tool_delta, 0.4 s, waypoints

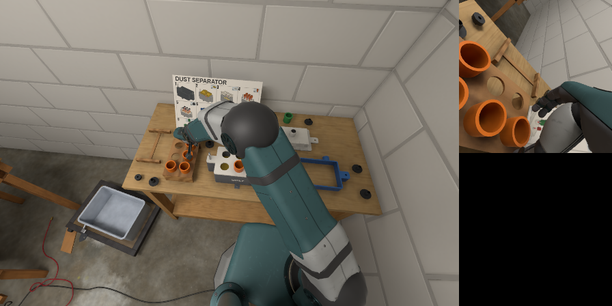R -188 714 507, 16 94 30, -88 0 48, 67, tips 15 6 125, 21 88 126, 4 88 125. Base. Head 21 58. Camera 826, 0 85 53, 100 0 0

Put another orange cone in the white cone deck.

R507499520500500500491t500504500i500495500m500495500 B500500500 E499500
